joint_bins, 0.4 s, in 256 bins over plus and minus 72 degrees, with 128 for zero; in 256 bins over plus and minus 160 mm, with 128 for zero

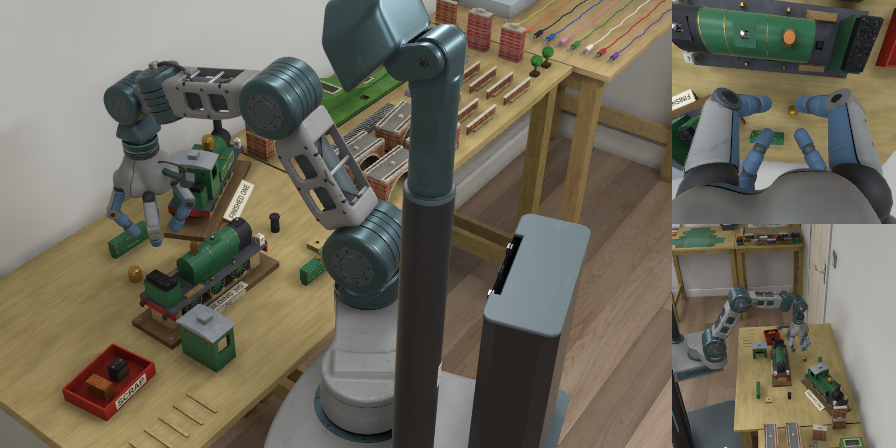R joints 70 -64 25 86 0 69 -40, 538 -199 128, -1 0 -100, 82 57 -1, 50, tips 0 -35 157, 34 0 157, 0 35 156, -34 0 157. Torso joints 577. Base. Camera -258 888 1121, 30 -74 -60, -93 -37 -1

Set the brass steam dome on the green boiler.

122 132 146 117 127 121 128 83 128 127 129 130 128 129 128 130 129 127 128 129 127 128 128 128
